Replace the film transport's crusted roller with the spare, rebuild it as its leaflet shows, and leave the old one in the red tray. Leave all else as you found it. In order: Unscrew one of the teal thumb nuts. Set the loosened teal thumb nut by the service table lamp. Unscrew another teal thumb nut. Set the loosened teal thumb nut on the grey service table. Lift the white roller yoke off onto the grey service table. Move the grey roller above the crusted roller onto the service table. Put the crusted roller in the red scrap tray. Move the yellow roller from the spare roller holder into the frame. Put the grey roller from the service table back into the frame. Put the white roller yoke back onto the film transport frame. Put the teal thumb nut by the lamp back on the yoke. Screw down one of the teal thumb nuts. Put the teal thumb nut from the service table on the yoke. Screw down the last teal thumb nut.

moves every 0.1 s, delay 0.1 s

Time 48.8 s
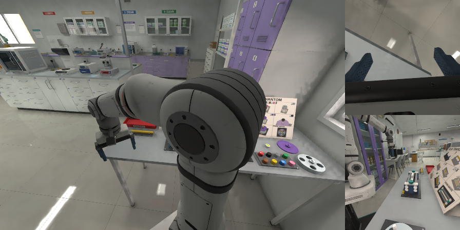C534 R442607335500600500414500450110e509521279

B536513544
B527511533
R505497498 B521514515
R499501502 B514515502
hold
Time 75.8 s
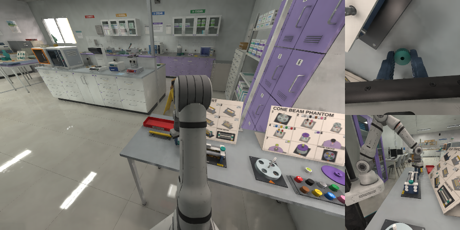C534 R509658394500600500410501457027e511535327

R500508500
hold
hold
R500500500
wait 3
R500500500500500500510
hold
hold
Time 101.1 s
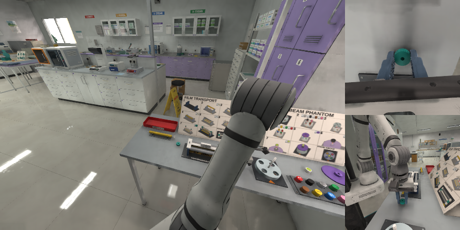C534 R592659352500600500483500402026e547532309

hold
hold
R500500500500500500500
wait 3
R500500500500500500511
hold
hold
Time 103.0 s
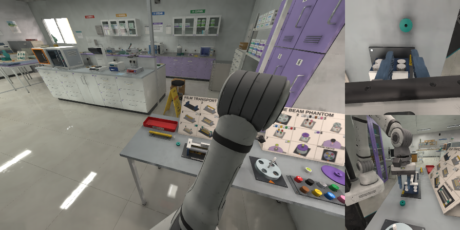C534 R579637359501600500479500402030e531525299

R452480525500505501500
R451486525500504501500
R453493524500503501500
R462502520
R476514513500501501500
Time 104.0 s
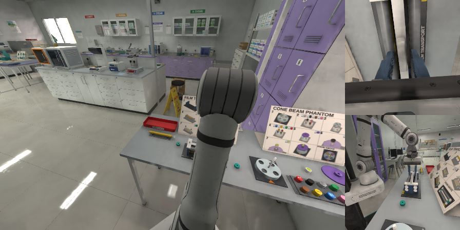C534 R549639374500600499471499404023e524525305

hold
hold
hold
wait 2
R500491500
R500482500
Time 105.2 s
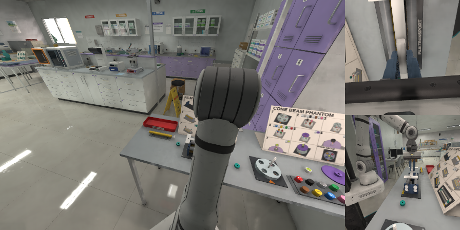C534 R543628375500600500471500404013e519523297

R447496504
R445500504
R444503505
R445507505
R445511504
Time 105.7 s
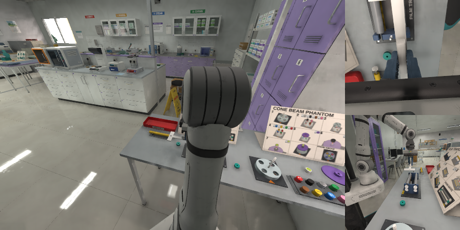C534 R514627377501600500471500404013e513523297

R446515504
R448519504
R452525504
R458529503
R469533503
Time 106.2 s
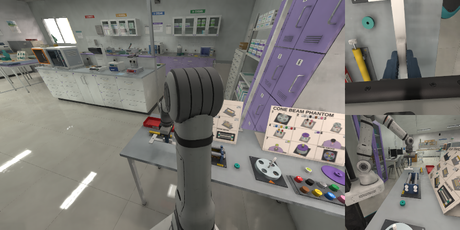C534 R490636379501600500471500404013e507525304

R479535502
R489536501
R496533500
R500525500
R501516500
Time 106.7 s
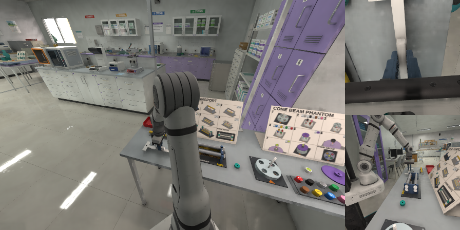C534 R479655380500600500471500404013e500531318

R500507500
R500502500
hold
hold
R500500500
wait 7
R500500500500500500513
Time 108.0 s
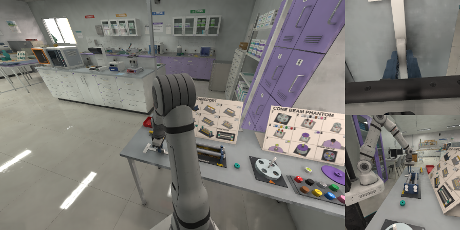C534 R479657380500600500471500404013e499531319

hold
hold
hold
hold
hold
R500498500500500500506
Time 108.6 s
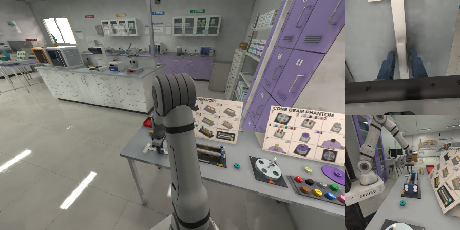C534 R479658380500600500471500404026e499531319

R500490500
R502481499
R508473498
R518470497
R535474494
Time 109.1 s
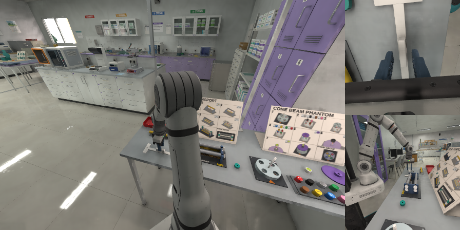C534 R483647379500600500472500404032e503528312

R549480491
R556487489500500500500
R558491489
R559495489
R560496489
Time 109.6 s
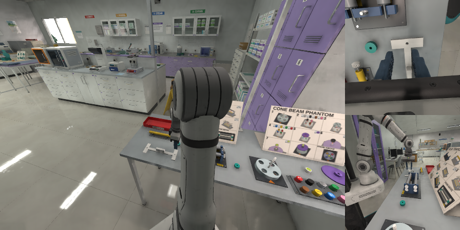C534 R512640374499600500471500404032e513524301

R560498489
R560499489
R560500489
R558501489
R553501490
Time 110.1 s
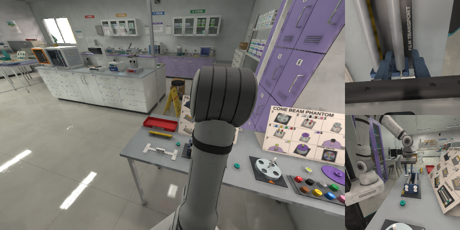C534 R540639368499600500471500404032e519523298

R545502491
R530505494
R516510497
R506516500
R502519500500500499478
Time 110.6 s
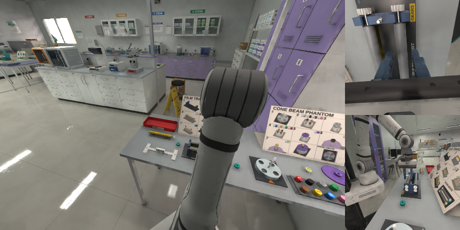C534 R557643365499600500471500404032e526525302

R500512500
R500504500
hold
R500500500
hold
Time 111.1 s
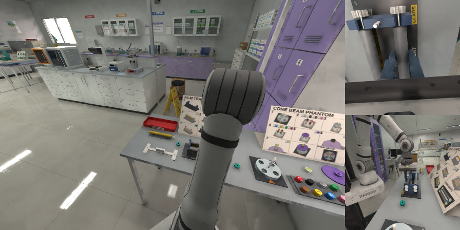C534 R557646365500600500472500404019e527525304

hold
hold
R500490500
R500480500
R499474498
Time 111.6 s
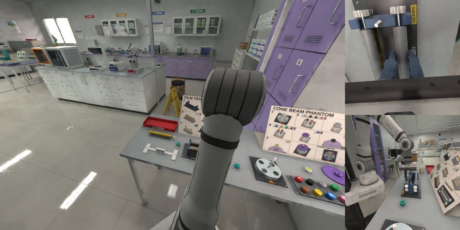C534 R557643365500600500471500404018e526524301

R498475494
R495488484
R492506473
R491525468
R491538467
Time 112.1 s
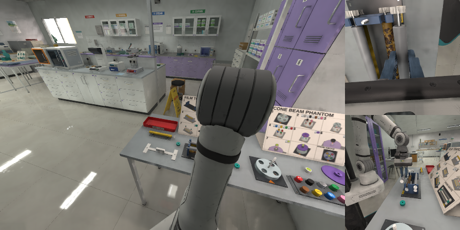C534 R554639357500600500471500404018e522522293

R493542476
R496538486
R498528494
R499518498
R500508500
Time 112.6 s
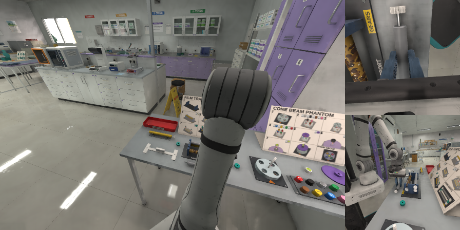C534 R552659348500600500471500404018e526524300

hold
hold
R500500500
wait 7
R500500500500500500512
hold
hold
hold
hold
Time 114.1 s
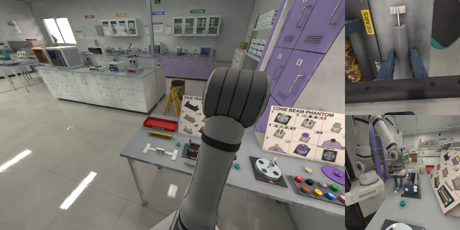C534 R552659348500600500472500404030e527524301

hold
R500498500
R500490500
R501481503
R503471509
R505465518
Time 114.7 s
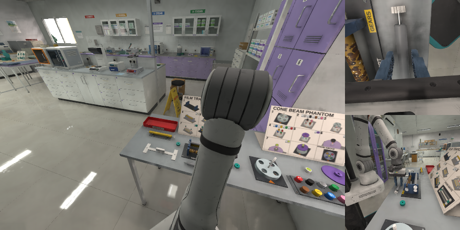C534 R552653349500600500472500404030e524523295

R508467530
R510475537
R510486533
R507496521
R503511510
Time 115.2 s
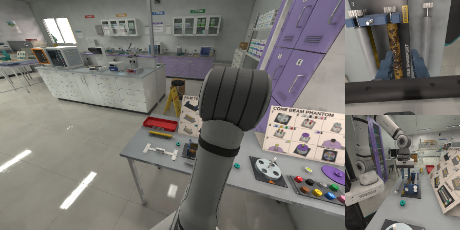C534 R556640364500600500472500404030e525524299

R501524504
R500528500
R500522499
R499512499
hold
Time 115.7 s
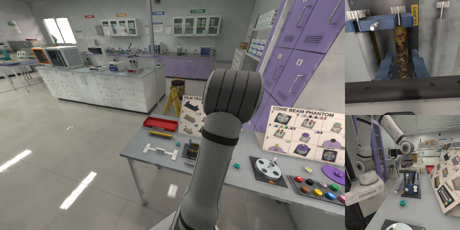C534 R557650365500600500472500404030e528526306

hold
R501499500500500500479
hold
R500500500
hold
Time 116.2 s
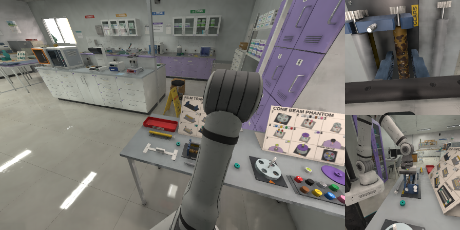C534 R557651365500600500472500404022e528526307

hold
hold
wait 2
R500490500
R500480500
R500471500
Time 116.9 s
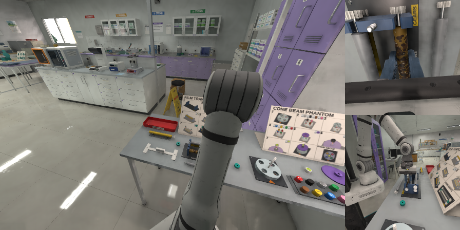C534 R557649365500600500472500404018e527525304

R499468501
R494470507
R487475514
R476481526
R466485536
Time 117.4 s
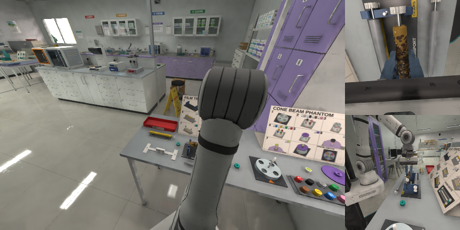C534 R553634369500600500471500404018e523524299

R461489541
R461493542
R461495543
R460496543
R459497543
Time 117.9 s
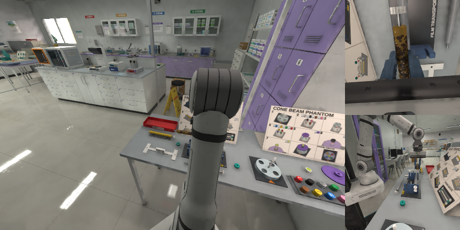C534 R532629391501600499471500404018e519527312

R460498543
R460499543
R460499543501499501500
R460500543
R460500543
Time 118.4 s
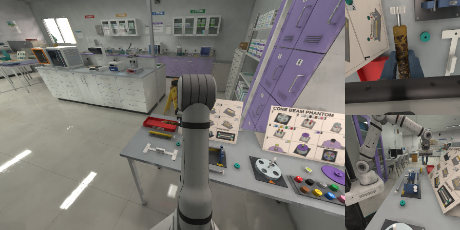C534 R513628412501600500472500404018e513534326

R460501543
R460503543
R461510541
R464518539
R470529532
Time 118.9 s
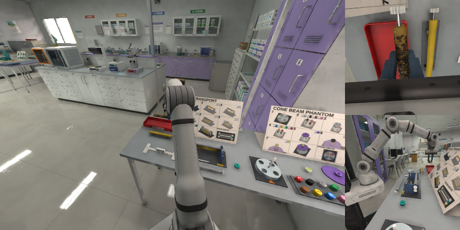C534 R490631437501600500472500404018e502553349

R478536524
R488534514
R495526506
R499513501
hold
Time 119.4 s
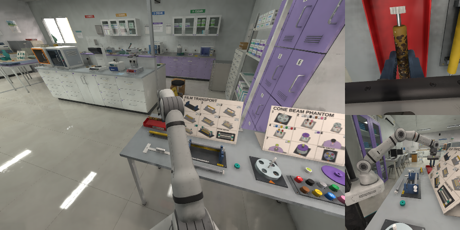C534 R481647446500600500472500404018e498564358

hold
hold
hold
R501507500
R501514500
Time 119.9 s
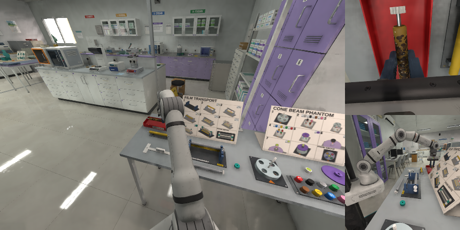C534 R482648446500600500472500404018e498565358

R501521499
R500522499
R500518499
R500512500
R500505500
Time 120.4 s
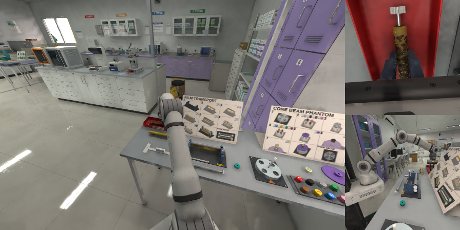C534 R482657446500600500472500404018e498567359

hold
R500502500
hold
R500500500
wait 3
R500500500500500500512
hold
hold
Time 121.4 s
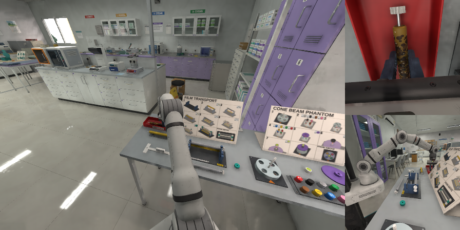C534 R482658446500600500472500404021e497568360

hold
R500499500500500500513
R500492500
R500484499
R502475492500500501500
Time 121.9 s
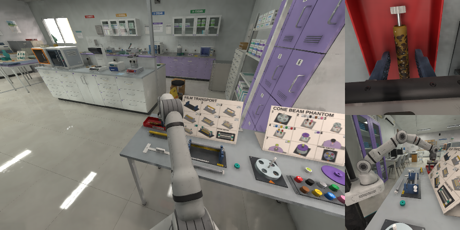C534 R482656446500600500472500404043e498567359

R503470483
R506470468
R508474455
R510479447
R510484447
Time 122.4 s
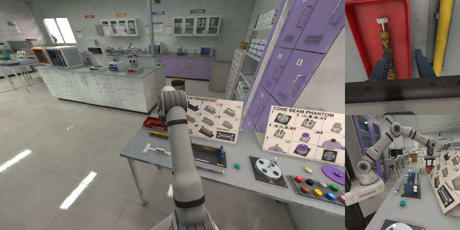C534 R484642430499600501472500404043e501547343

R508490457
R505494469
R503497484
R501499494
hold
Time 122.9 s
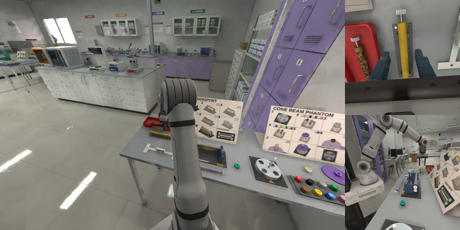C534 R487638413499600501472500404043e503538332

hold
R497508501499501499488
R495518502
R495530502
R497536501
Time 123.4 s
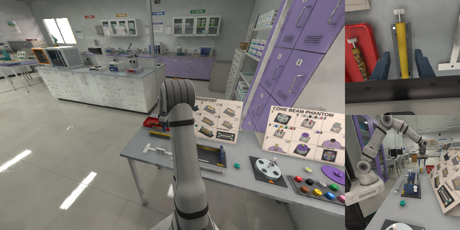C534 R486642414500600499471499404038e502539334

R498533500
R499524500
R500512499
hold
R500500500
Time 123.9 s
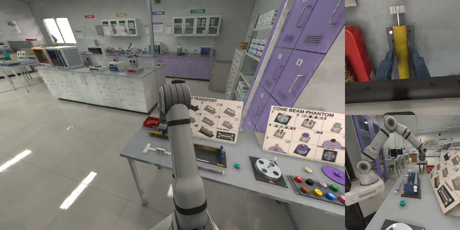C534 R485656414500600499471499404031e500544340

R500500500500500500478
hold
hold
hold
hold
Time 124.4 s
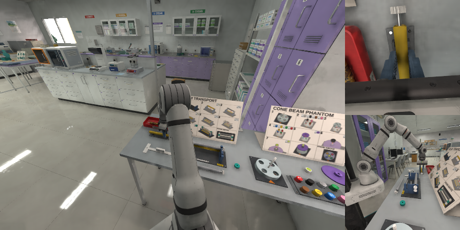C534 R485656414500600499471499404019e500544340

hold
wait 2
R500491500
R501482499
R507473495
R515471490
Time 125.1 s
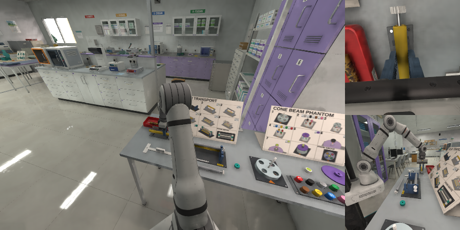C534 R487649413500600499471500404018e502542336

R526472483
R535474477
R541479472
R544483469
R545487469
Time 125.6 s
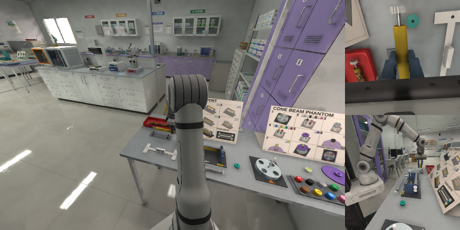C534 R505637401500600500471500404018e510531321

R545490469
R546492469
R546494469
R546496469
R546498468
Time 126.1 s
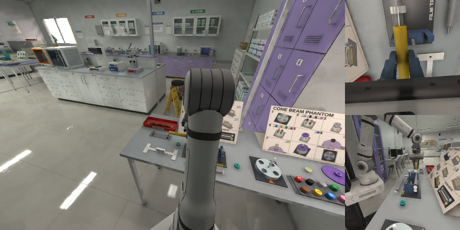C534 R527634386500600500471500404018e517526309

R547500468
R546502469
R544506471
R540509473
R529512481
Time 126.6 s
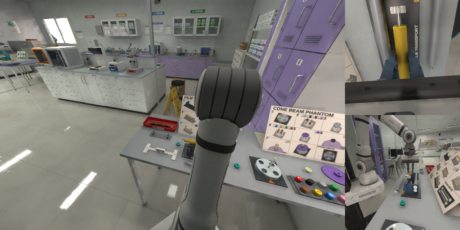C534 R552636368500600500471499404018e523523298

R516513489
R507509496
hold
hold
hold
R500500500
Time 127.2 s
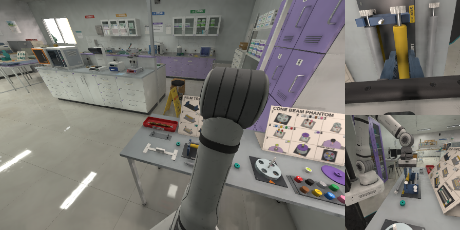C534 R557639365500600499471499404018e525524299

R500502500501500500500
R500504500
R500504501
R500505501
R500505500
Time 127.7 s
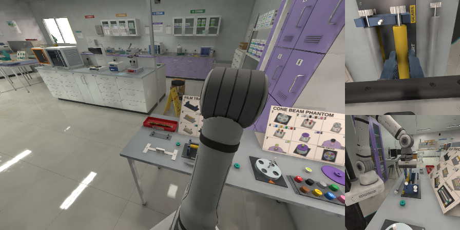C534 R557642365500600500471500404018e525524300

R500505499
R500504500
R500505500
R499505500
R500505500
